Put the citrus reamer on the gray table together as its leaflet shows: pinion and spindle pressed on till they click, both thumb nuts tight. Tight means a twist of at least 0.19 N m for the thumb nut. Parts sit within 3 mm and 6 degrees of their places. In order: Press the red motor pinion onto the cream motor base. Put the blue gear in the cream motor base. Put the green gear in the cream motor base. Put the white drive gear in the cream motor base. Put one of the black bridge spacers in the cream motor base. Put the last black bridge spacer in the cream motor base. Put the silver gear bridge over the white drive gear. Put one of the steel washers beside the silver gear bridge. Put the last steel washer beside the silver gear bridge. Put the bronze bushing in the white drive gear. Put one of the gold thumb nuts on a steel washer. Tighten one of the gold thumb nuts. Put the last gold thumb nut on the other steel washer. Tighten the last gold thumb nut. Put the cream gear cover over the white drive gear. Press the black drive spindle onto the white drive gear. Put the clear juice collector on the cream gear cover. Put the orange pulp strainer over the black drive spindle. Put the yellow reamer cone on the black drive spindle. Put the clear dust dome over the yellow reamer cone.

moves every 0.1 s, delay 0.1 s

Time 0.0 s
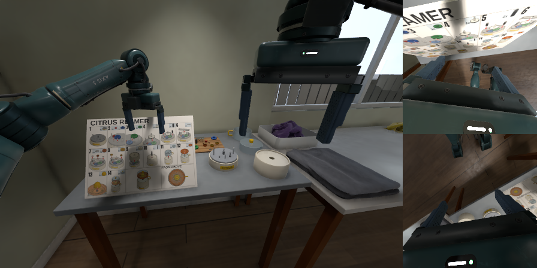C523 R532523300500600500403500524110e591502270 L449544360500600500597500478110e406522307 E513523

hold
R500498500 L500498500
R500494500e500494500 L500494500e500494500
R500489500e500488500 L500489500e500488500
R500484500e501483500 L500484500e499483500
R500479500e500480500 L500479500e500480500
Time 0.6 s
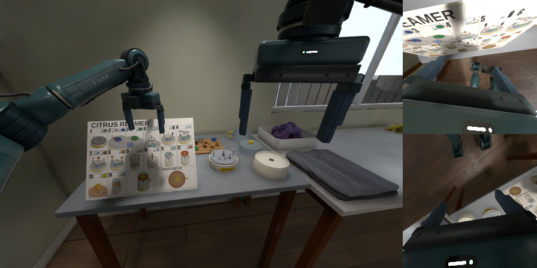C523 R532522300500600500403500524110e591502270 L449544360500600500597500477110e406522307 E513523

R500475500e499477500 L500475500e501477500
R500474500e498477500 L500474500e502476500
R500477500e499478500 L500477500e501478500
R500479500e500479500 L500479500e500479500
R500480500e500479500 L500479500e500479500
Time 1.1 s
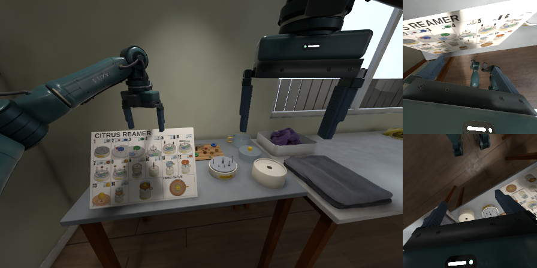C523 R532521300500600500403500524110e590501270 L449542360500600500597500477110e407521307 E513523

R500479500e500479500 L500479500e500479500
R500479500e500479500 L500479500e500479500
R500478500e500479500 L500478500e500479500
R500480500e500479500 L500480500e500480500
R500480500e500480500 L500480500e500480500
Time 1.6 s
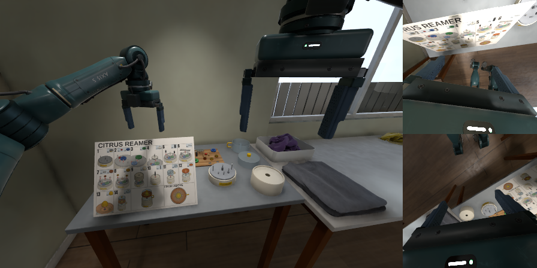C523 R532521300500600500403500524110e590501270 L449542360500600500597500477110e407521307 E513523

R500480500e500480500 L500480500e500480500
R500480500e500480500 L500480500e500480500
R500481500e500480500 L500480500e500480500
R500480500e500480500 L500480500e500480500
R500480500e500480500 L500480500e500480500
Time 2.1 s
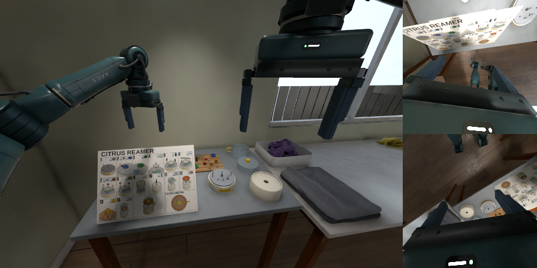C523 R532521300500600500403500524110e590501269 L449542360500600500597500478110e407521307 E513523

R500481500e500480500 L500481500e500480500
R500481500e500480500 L500481500e499480500
R500483500e501481501 L500483500e498481500
R500488500e503484501 L500488500e497485500
R500493500 L500494500e498491500
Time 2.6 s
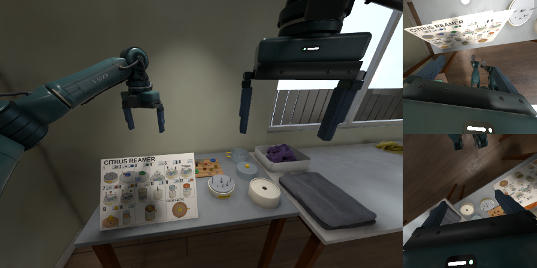C523 R532522300500600500403500524110e591502270 L449544360500600500597500478110e406522307 E513523

L500498500
hold
R500499500
hold
hold
B502500503
